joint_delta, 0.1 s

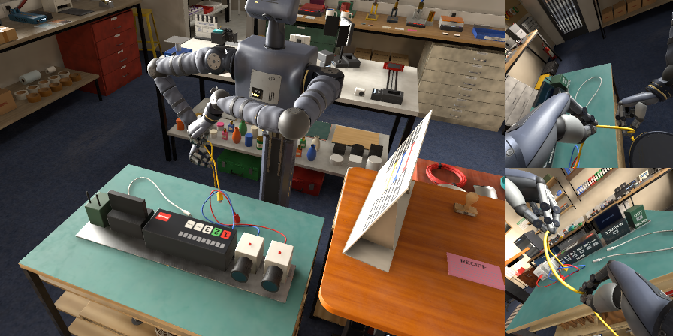R joints 12 76 -94 121 77 47 35, 261 -175 88, 20 92 -34, 98 -21 0, 0, tips 16 39 125, 26 50 126, 8 53 126, -10 43 56, -22 42 51. L joints 90 3 -96 112 -113 62 -117, 326 -161 231, -21 4 -98, -56 81 15, 0, tips 15 -40 125, 23 -48 125, 5 -49 125, -10 -43 56, -22 -42 51. Torso joints 790. Base. Camera 1264 497 979, -72 -34 -60, -45 89 4

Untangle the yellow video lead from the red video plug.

R500500500500501500499500t501524490i495489496m497488493r500500500l500500500 L481516476507466486505500t502477491i497510496m501507495r500500500l500500500
